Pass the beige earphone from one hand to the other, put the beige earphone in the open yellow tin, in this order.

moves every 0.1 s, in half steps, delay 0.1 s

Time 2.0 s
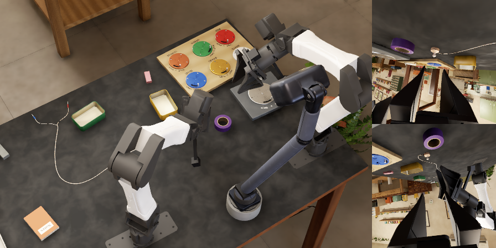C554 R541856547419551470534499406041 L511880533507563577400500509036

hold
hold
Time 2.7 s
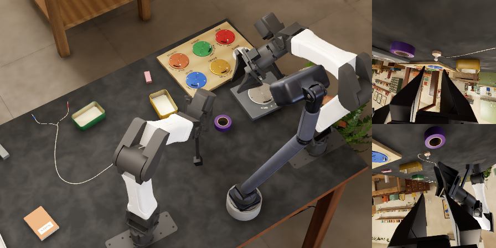C554 R541856547419550470535500406041 L512882536506564577400499508036

L500536542494500500500
L501526532
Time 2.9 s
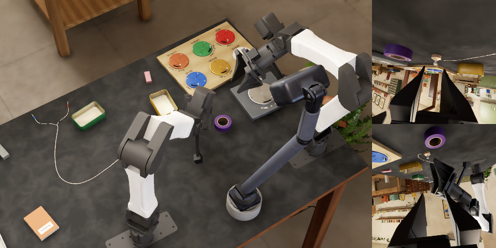C554 R541856547419550470535500406041 L512886540506566575400500508036

hold
L502504509
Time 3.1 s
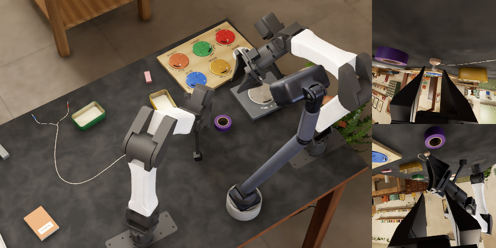C554 R541856547419550470535500406041 L512889543506567574400500508036

hold
hold
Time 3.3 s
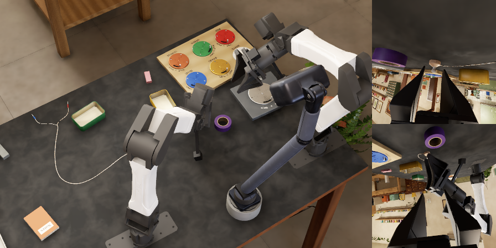C554 R541856547419550470535500406041 L512890543506567574400500508036

L501500502500502500471
hold
hold
